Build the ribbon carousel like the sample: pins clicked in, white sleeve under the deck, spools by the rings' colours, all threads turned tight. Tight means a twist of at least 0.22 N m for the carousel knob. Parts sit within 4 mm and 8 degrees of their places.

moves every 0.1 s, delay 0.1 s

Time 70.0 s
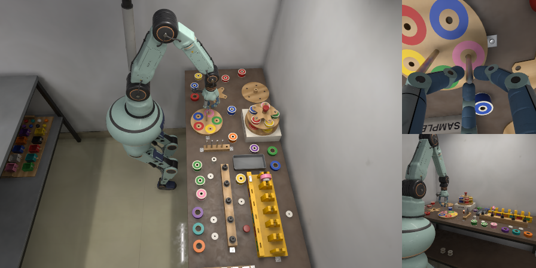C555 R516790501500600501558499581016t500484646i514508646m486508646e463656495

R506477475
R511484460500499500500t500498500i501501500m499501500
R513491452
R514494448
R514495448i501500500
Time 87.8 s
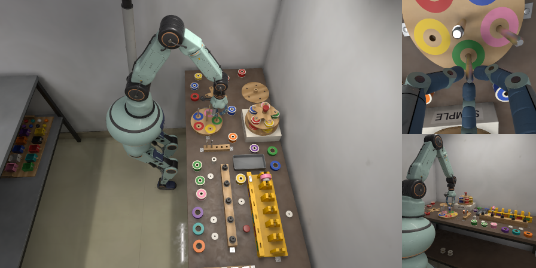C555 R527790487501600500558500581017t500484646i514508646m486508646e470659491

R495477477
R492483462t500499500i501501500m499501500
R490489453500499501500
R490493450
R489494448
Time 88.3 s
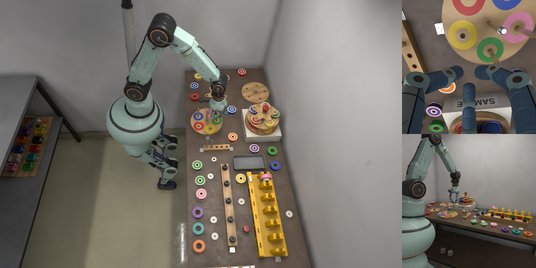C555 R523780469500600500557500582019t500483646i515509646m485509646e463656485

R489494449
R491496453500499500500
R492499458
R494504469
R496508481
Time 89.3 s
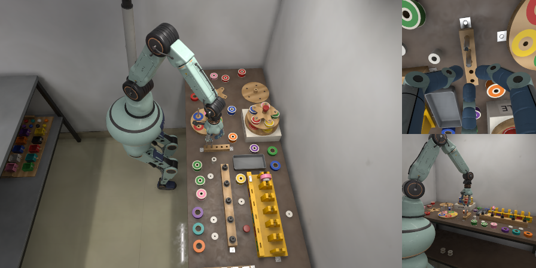C555 R517781440500600500557500582020t500483646i515509646m485509646e465658476

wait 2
R500503500
R500508500499500500500
R500515500
R500520500
R500520500
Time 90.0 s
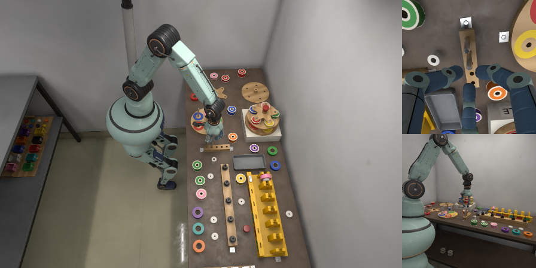C555 R517786440500600499557501582020t500483646i515509646m485509646e468661474

R500515500
R500509500
R500505500
hold
hold
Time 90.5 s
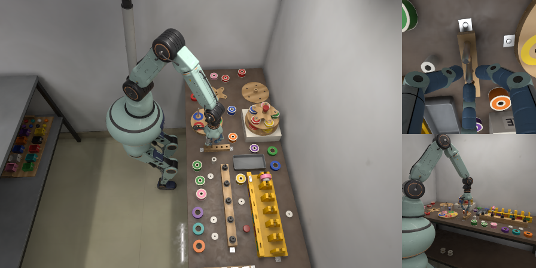C555 R517792440500600499557501582020t500483646i515509646m485509646e471663472

hold
R500501500t500504500i497498500m504497500
hold
Ri497498500
Rt500504500i497498500m504498500
Ri497498500m504498500
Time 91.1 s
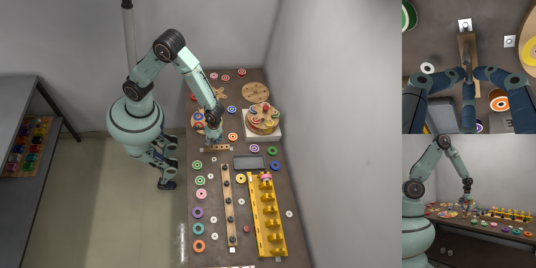C555 R517792440500600499557501582011t500487646i512507646m489506647e471663472

Rt500504500i496498500m504498500
Rt500500501i500499500m501500499
Rt500504497i493496496m507496495
Rt500510494i486492491m514492491
R500496500t500514492i482490488m518489488
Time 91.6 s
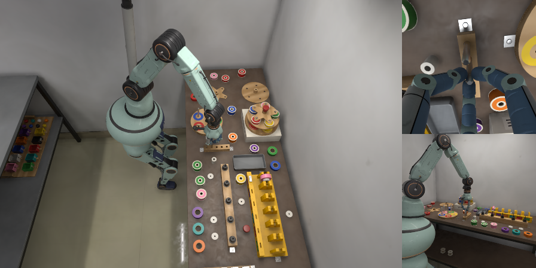C555 R517792440500600499557501582005t500490645i510506646m491505646e471663472

R499491500m517490489
R499482500
R498476504
R493478515
R487485528
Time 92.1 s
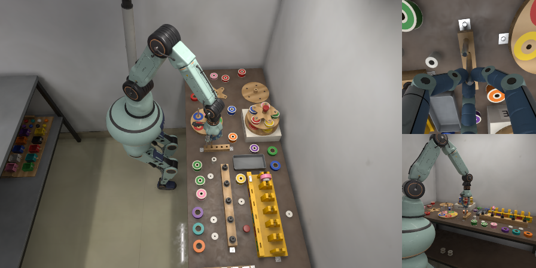C555 R516783443500600499557501582004t500490645i510506646m492504645e464658477

R482492538
R479498543
R478500544
R479500543
R481502540501499501500
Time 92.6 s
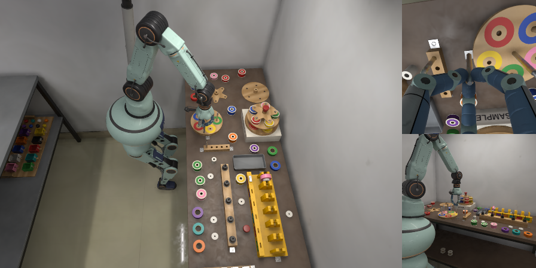C555 R505781465500600499557501582004t500490645i510506646m492504645e452652487

R484505533
R489508523
R493510514
R497508506
R499505501500500500500
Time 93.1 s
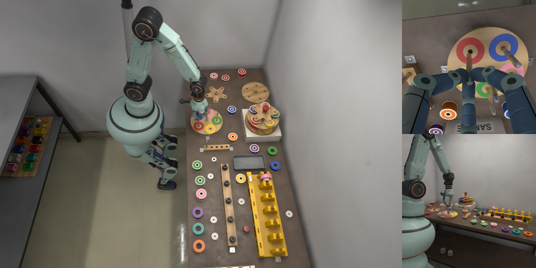C555 R499785477500600499556501583004t500490645i510506646m492504645e451651490

hold
R500501500
hold
hold
R501503500
R502506501i483490489m516492490
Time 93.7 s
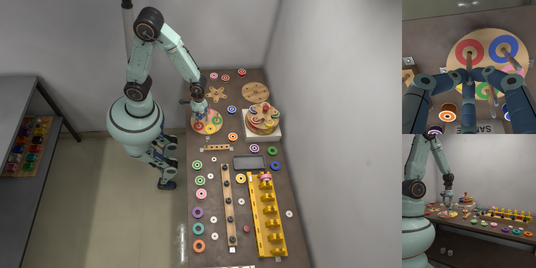C555 R499786477500600499556501583004t500490645i510506646m492504645e452651490

R502509501501500500500
R501509501
R500507500
R500505500
R500503500
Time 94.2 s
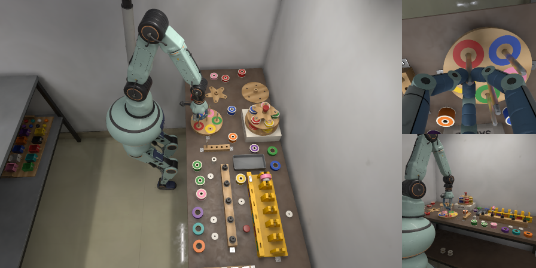C555 R500790477500600500556500583004t500490645i510506646m492505645e456653489

hold
hold
hold
R500503500
R500506500
R500508500
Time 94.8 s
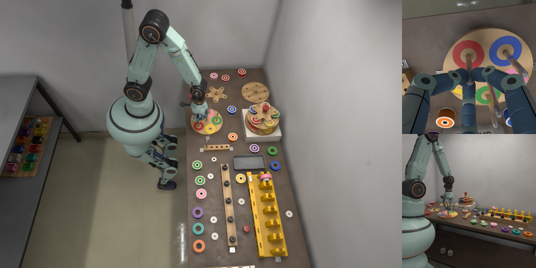C555 R500791477500600500556500583004t500490645i510506646m492505645e457653489

R500509500
R500509500
R500507500
R500507500
Rm517490489
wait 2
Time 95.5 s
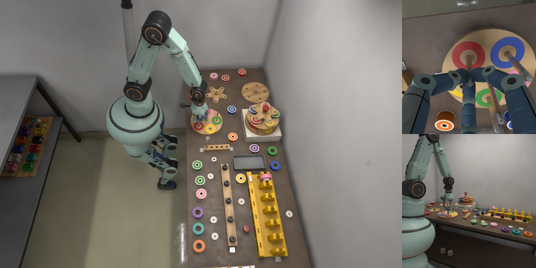C555 R500793477500600500556500583004t500491645i510506645m492504645e459654488

R500504500
R500502500t500509495i487493492m513493492
R500502500t500503499i495497498m505497498
R500501500t500499500i501500500m499500500
Rt500497500i502501500m497501500
Ri502502500m498502500
Rt500498500
Rt500499500i501501500m499501500
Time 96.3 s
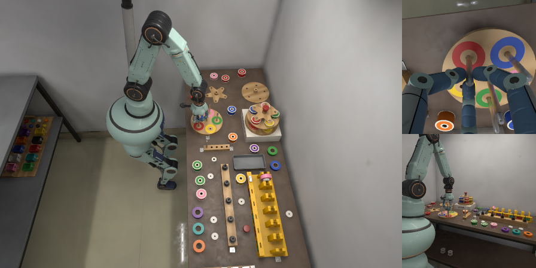C555 R500793477500600500556500583011t500487645i512508646m489506646e459654488

R500499500t500498500m498501500
R500494500t500498501i501500501m497501501
R500489500t500497501i502501501m497502501
R501480496
R502474490
R506476475
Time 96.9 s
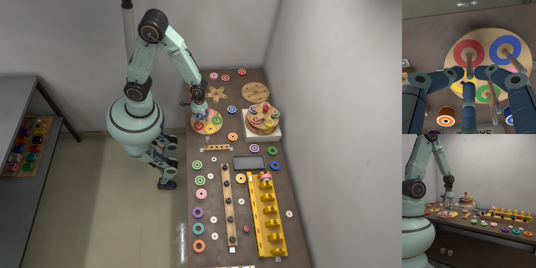C555 R500786476500600500556500583017t500484646i514508647m486508646e451651489

R511483460t500499500i501500500m498501500
R514489451
R515492450t500499500
R514494452499501500500
R512497457
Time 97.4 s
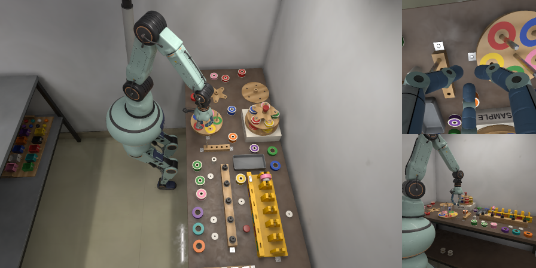C555 R507778452500600501556500583020t500483646i515508647m484509647e456653482

R509502468
R506507479
R503508490
R501506497
hold
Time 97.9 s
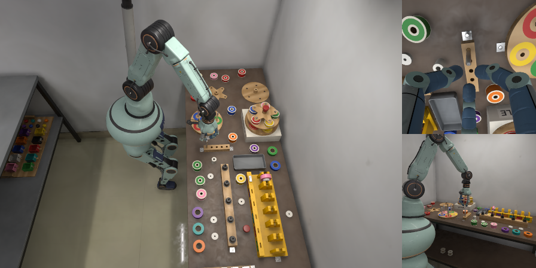C555 R510780439500600500557500582020t500482646i515509647m484509647e461656477

hold
hold
R500504501
R499509501
R499516500
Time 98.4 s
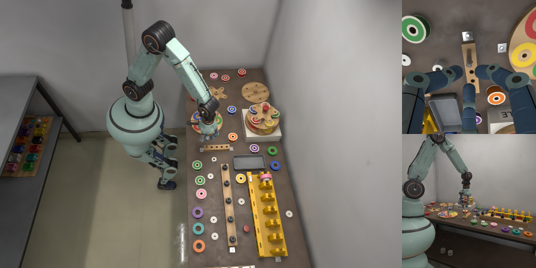C555 R510783440500600500557500582020t500482646i515509647m484509647e462657476

R500520500
R500520500
R500515500
R500510500
R500506500
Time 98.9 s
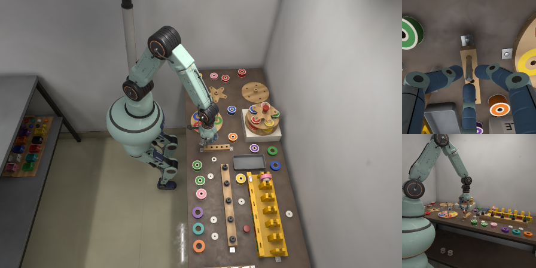C555 R510792440500600500557500582020t500482646i515509647m484509647e467660473

hold
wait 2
Rt500504500i496498500m504497500
R500501500
Rt500504500i495498500m504497500
Rt500504500i495497500m505497500
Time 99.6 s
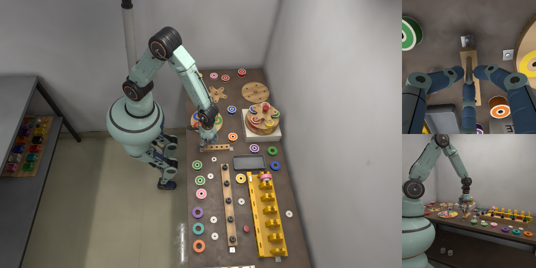C555 R510792440500600500557500582013t500486646i512507647m487507647e468661473

Rt500504500i495497500m505498500
Rt500504500i495497500m505498500
Rt500503498i495497497m505498497
Rt500508495i488493492m512493492
R500500500t500513492i482490487m518490487
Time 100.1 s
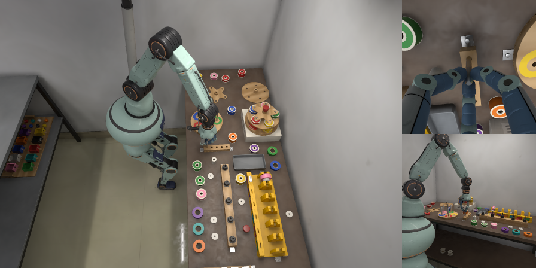C555 R510792440500600500557500582006t500488647i509505647m490506647e468661473

R500496500t500514492i481490487m518489487
R500490500
R500481501m518490488
R501475506
R503479520
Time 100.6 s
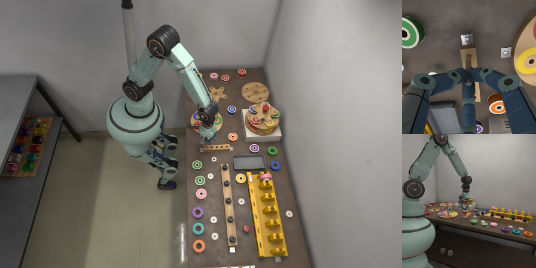C555 R510786440500600499557500582004t500489646i508504646m491505646e463657476

R506486534
R509493544
R510498548
R508502545
R507504539
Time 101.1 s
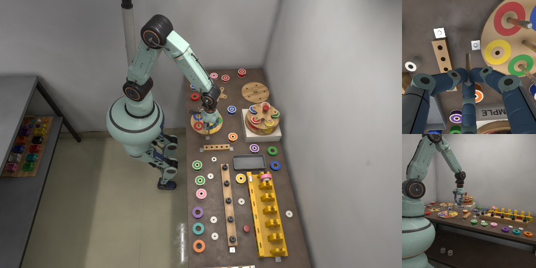C555 R514781461500600499557501582004t500489646i508504646m491505646e459654485

R506507528
R504510517
R501509508
R500506502
hold
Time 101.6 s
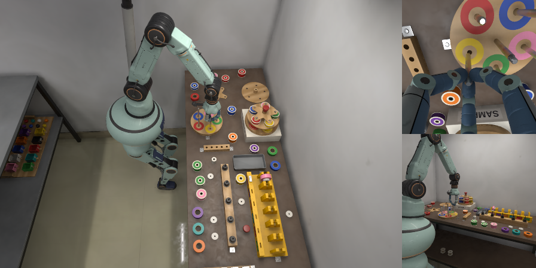C555 R516785472500600499557501582004t500489646i508504646m491505646e462656487

hold
hold
R501503501
R501507501
R500509501500500499500
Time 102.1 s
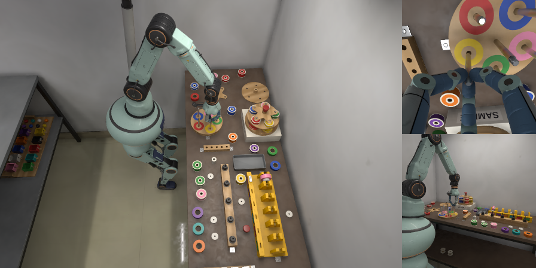C555 R516787472500600500557500582004t500489646i508504646m491505646e464656487

R500509501
R500507500
R500505500
R500503500
hold
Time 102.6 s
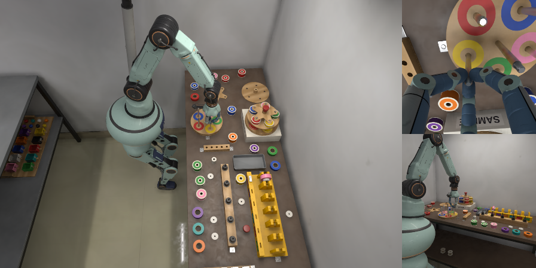C555 R517790472501600500557500582004t500489646i508504646m491505646e466657486

hold
R500503500
R500506500t500513493m517489488
R500509500
R500509500
R500508500
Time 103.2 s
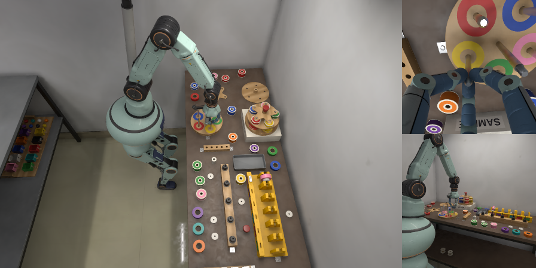C555 R517792472501600500557500582004t500489646i508504646m491504646e468658486

R500507500
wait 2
R500504500
R500502500t500510495i486493492m513492492
R500502500t500503499i495498498m505497498
R500501500t500499500i501500500m499500500
Rt500497500i503501500m498501500
Rt500496499i503502499m497502499
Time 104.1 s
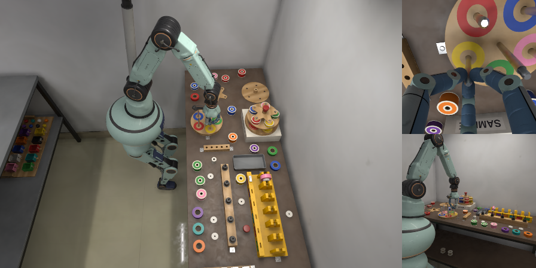C555 R517793472501600500557500582007t500488646i509505647m489505647e468659486

hold
R500500500t500499500m498501500
R500499500t500499501i503502501m498501501
R500495500t500499501m499501501
R500491500m499501501
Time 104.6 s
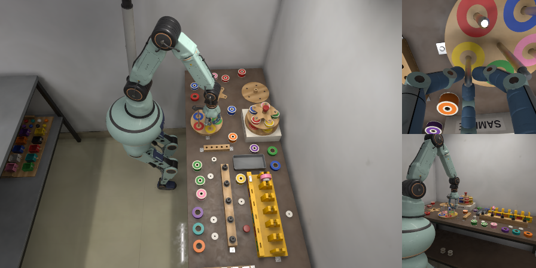C555 R517793472501600500557500582014t500484646i513507646m486507646e467658486

R500483498m499501500
R500478494i501501500
R501482481500501500500t500499500
R503490467t500493500i506503500m495504500
R503499457500502501500t500490500i508505500m492505500
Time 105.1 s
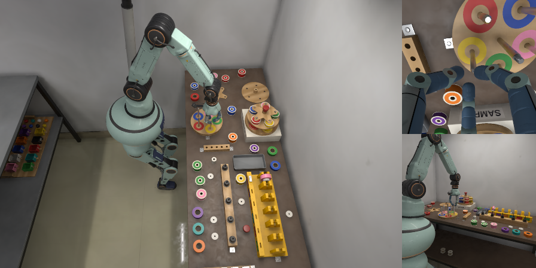C555 R517784467501600500557500582018t500483646i514509646m485508646e462656485

R503504453i507504500
R503505452500502500500
R503506451
R503506451499502500500
R503506452499502500500
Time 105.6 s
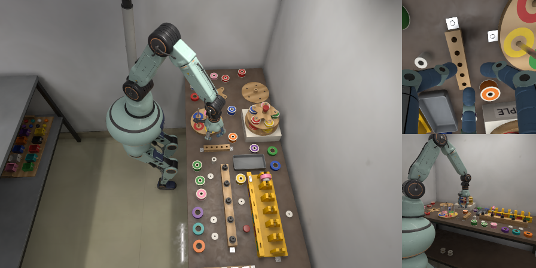C555 R518786440500600501560499580036t500474646i522513646m478513646e469661473

R503507457499502500500
R502509464
R502511476499501500500
R501511486
R501508494
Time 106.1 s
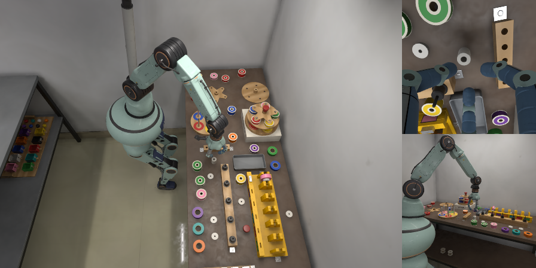C555 R520791421500600500562500578036t500474646i522513646m478513646e474667463

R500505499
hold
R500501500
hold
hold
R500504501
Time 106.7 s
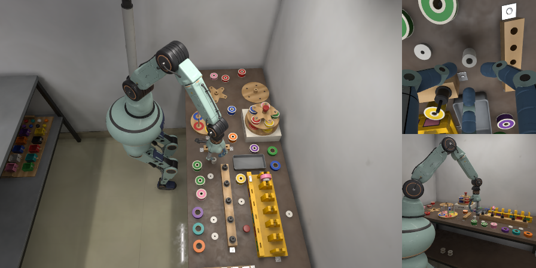C555 R520793420500600500562500578036t500474646i522513646m478513646e474668462

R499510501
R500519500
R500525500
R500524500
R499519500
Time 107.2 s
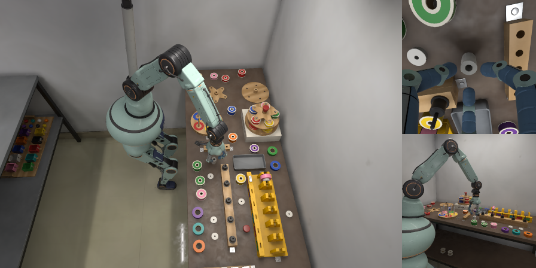C555 R520802420500600500562500578036t500474646i522513646m478513646e479673459

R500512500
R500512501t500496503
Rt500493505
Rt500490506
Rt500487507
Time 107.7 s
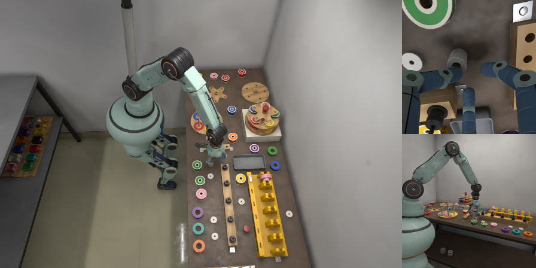C555 R520804420500600498562502578030t500483642i522513646m478513646e480674459

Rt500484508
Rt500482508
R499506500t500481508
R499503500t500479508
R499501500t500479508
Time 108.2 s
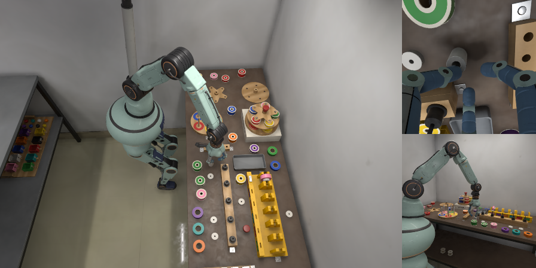C555 R520803420500600498562502578034t500477646i522513646m478513646e479673459

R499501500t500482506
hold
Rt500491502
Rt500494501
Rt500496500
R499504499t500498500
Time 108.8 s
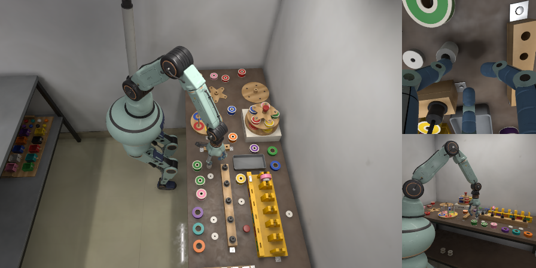C555 R520802420500600498562501578041t500467650i522513646m478513646e479673459

R499500499t500499500
R498494499t500500499
R495483496501498499500t500503499
R492473493501495499500t500507498
R488474489500493500500
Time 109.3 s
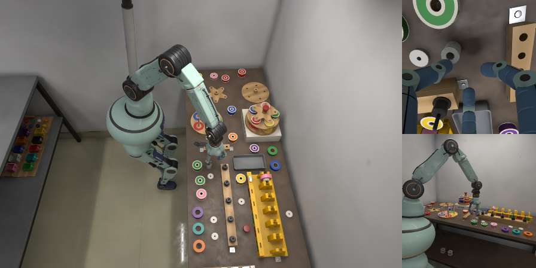C555 R518796419501600500559500580039t500469648i522513646m478513646e475669460

R487482486500492500500t500505498
R489493488500493500500t500502499
R493503492500496500500
R497506497500498501500
R499505499
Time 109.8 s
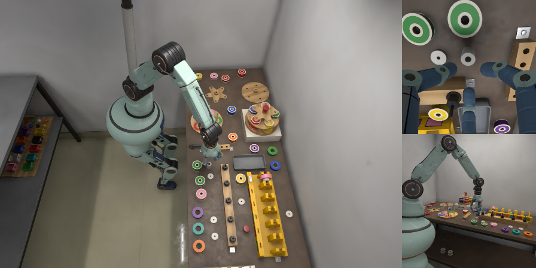C555 R513793414500600500551500586036t500474647i522513646m478513646e471667459

R500503500
hold
hold
R500504500
R500510500
R500519500
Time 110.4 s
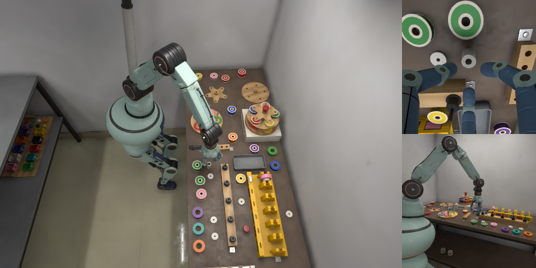C555 R513795414500600500551500586036t500474647i522513646m478513646e473669458

R500525499
R500523499
R500518500
R499512501
R500506500
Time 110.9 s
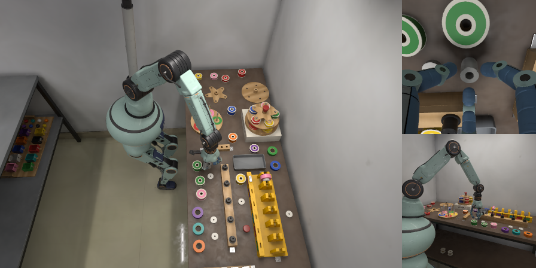C555 R513806414500600500551500586036t500474647i522513646m478513646e477674454

R500503500
hold
hold
hold
Rt500505500i496498500m504498500
R500501500
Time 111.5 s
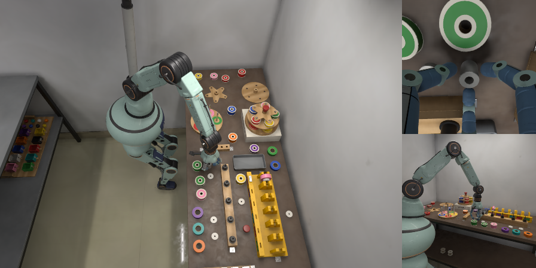C555 R513807414500600500551500586034t500475647i522513646m478513646e477675454

Rt500505500i496498500m504498500
Rt500505500i496497500m504498500
Rt500505500i496497500m504498500
Rt500505500i496497500m504498500
Rt500501500i499499500m501499500
